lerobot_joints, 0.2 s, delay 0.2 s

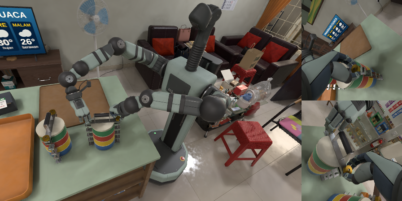R joints 122 22 31 60 1 -65 -86, 603 -160 211, -1 0 -100, 10 100 -1, 18, tips 12 24 104, 20 55 105, 5 54 105, -9 34 52. L joints 121 13 66 89 30 -30 -78, 478 -80 212, 0 -1 -100, -9 100 -1, 19, tips 14 -25 104, 20 -56 106, 5 -56 105, -8 -34 52. Torso joints 680. Base. Camera 775 330 810, -59 -45 -67, -71 69 15
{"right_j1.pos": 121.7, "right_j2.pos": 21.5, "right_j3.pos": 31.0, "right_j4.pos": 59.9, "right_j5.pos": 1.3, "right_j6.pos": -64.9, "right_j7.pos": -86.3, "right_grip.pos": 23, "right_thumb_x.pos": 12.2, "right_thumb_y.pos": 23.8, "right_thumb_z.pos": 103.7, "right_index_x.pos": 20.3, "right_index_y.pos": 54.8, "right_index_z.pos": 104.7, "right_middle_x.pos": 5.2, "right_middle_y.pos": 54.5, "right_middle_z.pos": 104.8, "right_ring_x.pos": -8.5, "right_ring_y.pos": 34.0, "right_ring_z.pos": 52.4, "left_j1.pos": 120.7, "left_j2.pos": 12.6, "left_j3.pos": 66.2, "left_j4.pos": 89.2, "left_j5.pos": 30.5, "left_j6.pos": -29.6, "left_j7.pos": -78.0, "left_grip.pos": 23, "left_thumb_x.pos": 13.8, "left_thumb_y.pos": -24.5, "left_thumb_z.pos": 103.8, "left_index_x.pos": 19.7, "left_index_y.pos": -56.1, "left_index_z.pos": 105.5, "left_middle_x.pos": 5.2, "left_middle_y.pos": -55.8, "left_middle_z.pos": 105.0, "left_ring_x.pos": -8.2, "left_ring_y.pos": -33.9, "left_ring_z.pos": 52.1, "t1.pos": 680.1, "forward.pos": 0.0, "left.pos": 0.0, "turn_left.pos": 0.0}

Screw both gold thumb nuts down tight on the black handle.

{"right_j1.pos": 133.3, "right_j2.pos": 27.7, "right_j3.pos": 35.5, "right_j4.pos": 86.9, "right_j5.pos": 21.8, "right_j6.pos": -23.6, "right_j7.pos": -55.7, "right_grip.pos": 4, "right_thumb_x.pos": 14.0, "right_thumb_y.pos": 34.8, "right_thumb_z.pos": 100.9, "right_index_x.pos": 19.2, "right_index_y.pos": 49.1, "right_index_z.pos": 103.3, "right_middle_x.pos": 5.4, "right_middle_y.pos": 49.1, "right_middle_z.pos": 103.1, "right_ring_x.pos": -8.5, "right_ring_y.pos": 34.0, "right_ring_z.pos": 49.7, "left_j1.pos": 119.5, "left_j2.pos": -2.4, "left_j3.pos": 53.2, "left_j4.pos": 63.1, "left_j5.pos": 18.8, "left_j6.pos": -70.8, "left_j7.pos": -111.0, "left_grip.pos": 4, "left_thumb_x.pos": 12.7, "left_thumb_y.pos": -33.9, "left_thumb_z.pos": 100.9, "left_index_x.pos": 18.7, "left_index_y.pos": -48.7, "left_index_z.pos": 103.3, "left_middle_x.pos": 5.2, "left_middle_y.pos": -49.5, "left_middle_z.pos": 103.1, "left_ring_x.pos": -8.2, "left_ring_y.pos": -33.9, "left_ring_z.pos": 49.5, "t1.pos": 678.9, "forward.pos": 0.0, "left.pos": 0.0, "turn_left.pos": 0.0}
